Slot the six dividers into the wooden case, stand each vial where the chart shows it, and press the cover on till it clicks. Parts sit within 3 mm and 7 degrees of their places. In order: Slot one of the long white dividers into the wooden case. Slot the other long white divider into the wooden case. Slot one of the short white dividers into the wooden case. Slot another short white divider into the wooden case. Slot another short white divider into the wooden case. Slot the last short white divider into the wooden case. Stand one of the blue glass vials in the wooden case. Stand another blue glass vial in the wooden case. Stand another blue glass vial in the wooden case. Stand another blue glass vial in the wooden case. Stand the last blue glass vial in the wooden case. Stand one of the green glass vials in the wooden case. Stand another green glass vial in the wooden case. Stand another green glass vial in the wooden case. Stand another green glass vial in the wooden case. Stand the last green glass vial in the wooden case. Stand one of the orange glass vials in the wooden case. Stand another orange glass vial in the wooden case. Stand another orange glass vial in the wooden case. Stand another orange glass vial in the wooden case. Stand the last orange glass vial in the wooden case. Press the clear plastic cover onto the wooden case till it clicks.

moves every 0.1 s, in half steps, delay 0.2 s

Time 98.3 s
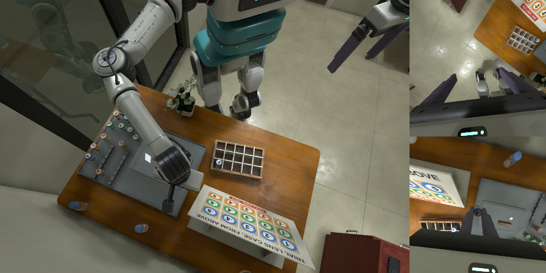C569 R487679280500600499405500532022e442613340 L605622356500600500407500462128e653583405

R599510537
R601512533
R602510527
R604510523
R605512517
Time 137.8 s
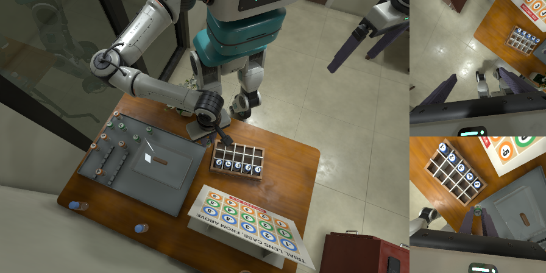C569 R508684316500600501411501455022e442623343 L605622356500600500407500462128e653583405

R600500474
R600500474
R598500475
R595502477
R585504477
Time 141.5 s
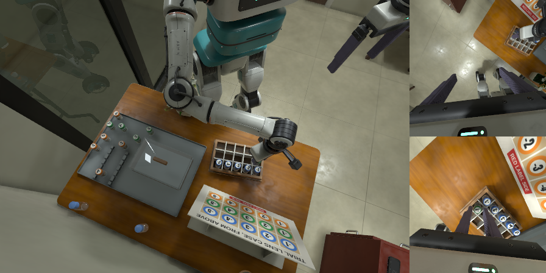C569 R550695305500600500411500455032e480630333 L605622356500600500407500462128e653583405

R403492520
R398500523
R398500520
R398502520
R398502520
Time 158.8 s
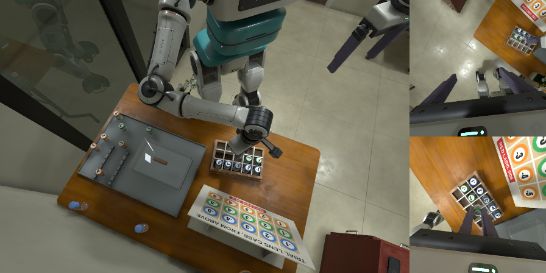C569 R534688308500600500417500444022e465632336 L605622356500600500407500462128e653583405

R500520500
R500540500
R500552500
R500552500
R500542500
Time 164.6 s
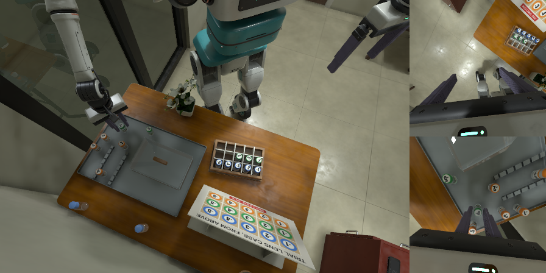C569 R414704341500600500417501444032e409583393 L605622356500600500407500462128e653583405

R500500500500500500478
hold
hold
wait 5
R502476499
R506450498
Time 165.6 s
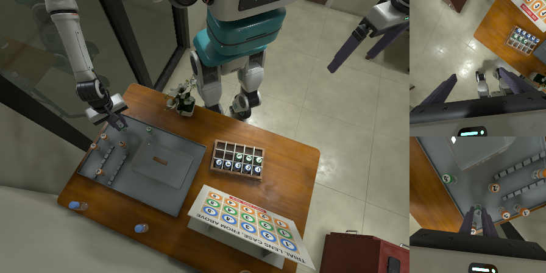C569 R414704341500600500417500444022e409583393 L605622356500600500407500462128e653583405

R522430493e504476532
R545424487
R570438481
R589460476
R600482471
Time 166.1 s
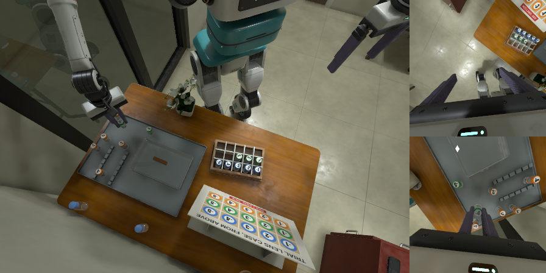C569 R421688339500600500417500444022e410577399 L605622356500600500407500462128e653583405

R605494470
R605500470
R603502471
R605500470
R605500470
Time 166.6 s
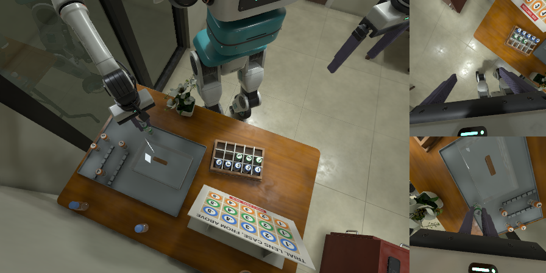C569 R449684331500600500417500444022e410588385 L605622356500600500407500462128e653583405

R603500471
R603500469
R603500469e550600423
R605502470e565584423
R605500470
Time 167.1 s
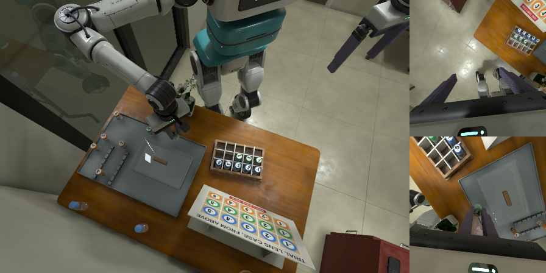C569 R478684323500600501417501444022e419615364 L605622356500600500407500462128e653583405

R605500470
R603500471
R603500471499500498500
R600502471
R590506474
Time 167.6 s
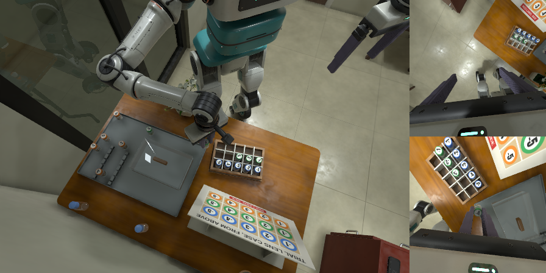C569 R507684315500600501417501444022e443631345 L605622356500600500407500462128e653583405

R563516484
R534522492
R512516496
hold
hold
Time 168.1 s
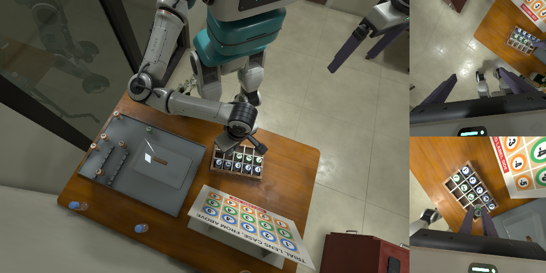C569 R524688310500600500417501444022e457634340 L605622356500600500407500462128e653583405

R500500500
R500504500
R500520500
R499538498
R499550498
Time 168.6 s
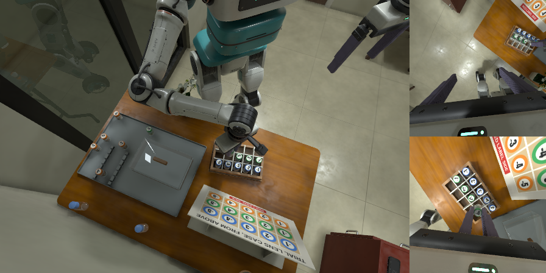C569 R524689310501600500417501444022e456635340 L605622356500600500407500462128e653583405

R500552500
R500544500498500501500
R500530500
R500514500
hold
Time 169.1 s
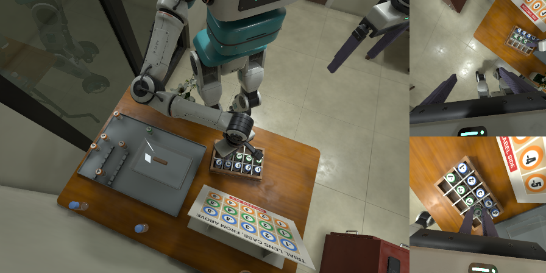C569 R524701310500600500417500444022e457639342 L605622356500600500407500462128e653583405

hold
R500502500500500500515
R500502500500500500510
hold
hold
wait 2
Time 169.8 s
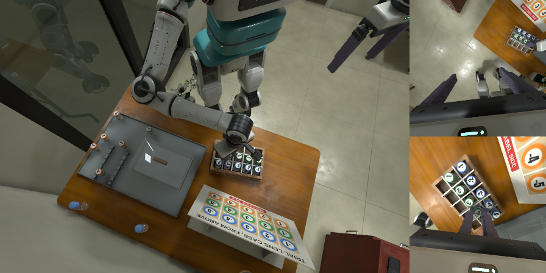C569 R524702310500600500417500444032e457639342 L605622356500600500407500462128e653583405

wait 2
R500478500
R496456501
R478444507
R455444516
R431462524
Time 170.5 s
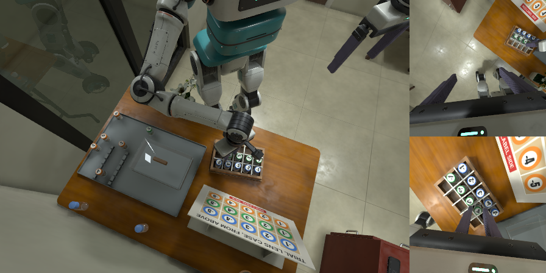C569 R523696310500600500417500444032e454636342 L605622356500600500407500462128e653583405

R413486530
R403500534503500500500
R403500534
R403500534
R403500534
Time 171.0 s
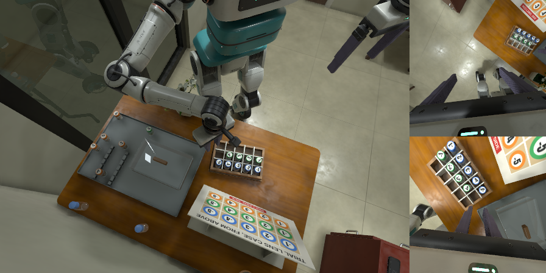C569 R504689317500600500417500444032e437630350 L605622356500600500407500462128e653583405

R403500534
R405500533
R405500533
R403500534
R403500534
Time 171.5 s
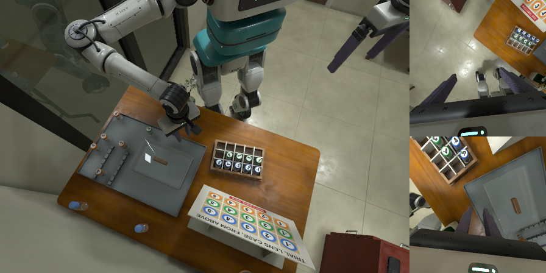C569 R477689326500600500417500444032e416611368 L605622356500600500407500462128e653583405

R405500533
R409502532
R417506529e500446550
R441514518
R469522508500500500500
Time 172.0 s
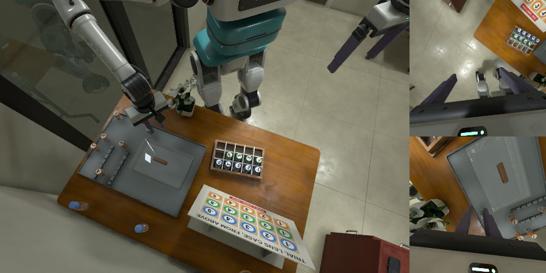C569 R448690336500600500417500444032e410582388 L605622356500600500407500462128e653583405

R488516504
R498506501
hold
hold
R500512500
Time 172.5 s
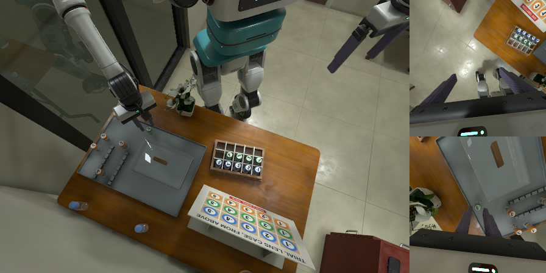C569 R443693338501600500417501444032e411581389 L605622356500600500407500462128e653583405

R502526499
R502536499
R500540500
R500534500
R500524500
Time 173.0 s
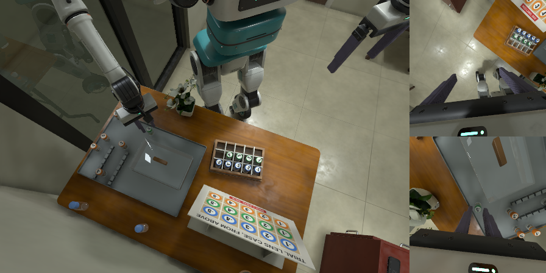C569 R443698337500600500417500444032e410584387 L605622356500600500407500462128e653583405

hold
R500502500
hold
hold
R500500500500500500478
hold
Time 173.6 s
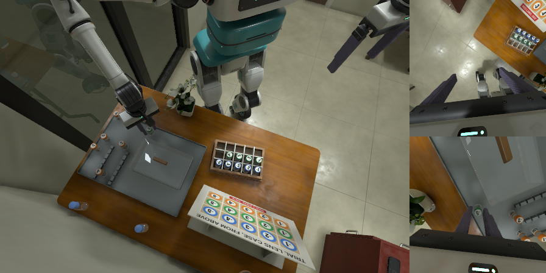C569 R443704338500600500417500444032e410587384 L605622356500600500407500462128e653583405

hold
hold
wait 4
R502480499
R502458499
R504440499
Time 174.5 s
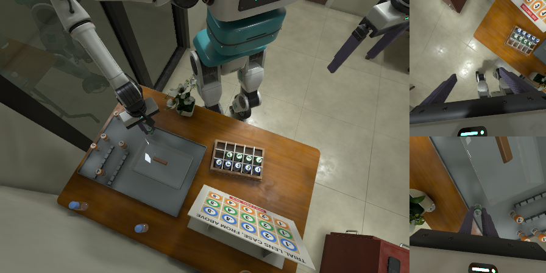C569 R443704338500600500417500444022e410587384 L605622356500600500407500462128e653583405

R514432495
R539436486
R567450476
R583472471
R591490468
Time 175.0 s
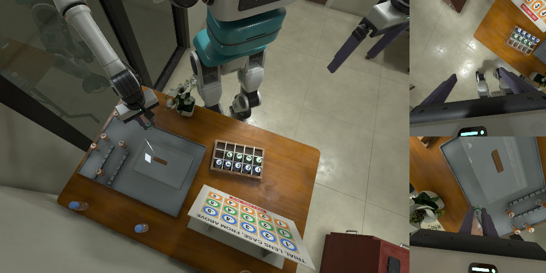C569 R449687335500600500417500444022e410583387 L605622356500600500407500462128e653583405

R592498467
R591500465
R593500464
R594502466
R592502467e565588427
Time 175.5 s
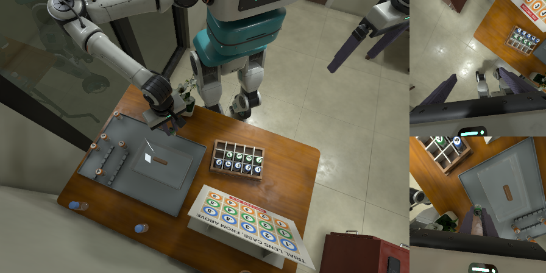C569 R471684327500600501417501444022e413604373 L605622356500600500407500462128e653583405

R592500467
R594500466
R592502467
R586502469
R577506473
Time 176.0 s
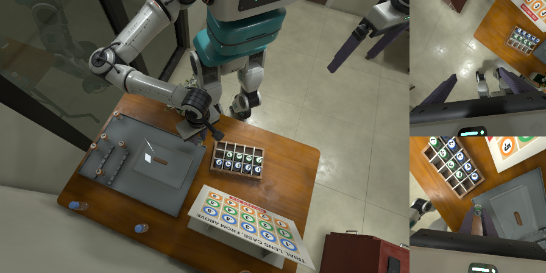C569 R500684317500600501417501444022e437630350 L605622356500600500407500462128e653583405

R553516484
R527522490
R509516496
hold
hold
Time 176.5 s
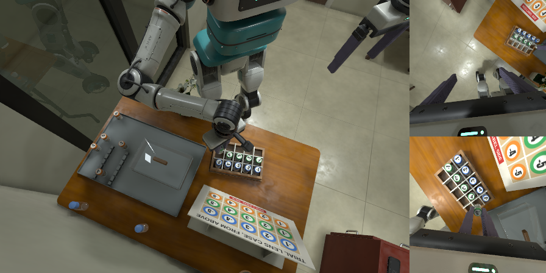C569 R515688312500600500417500444022e449635344 L605622356500600500407500462128e653583405

hold
R500518500
R500538500
R500552500
R500554500
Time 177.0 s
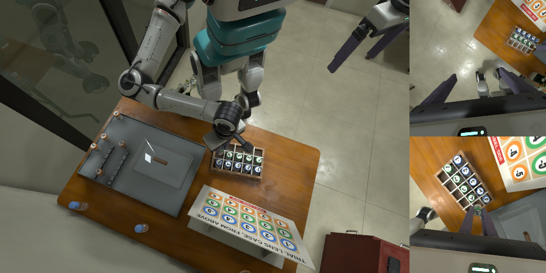C569 R515691312500600500417500444022e448636345 L605622356500600500407500462128e653583405

R500542500
R500528500
R500514500
hold
hold
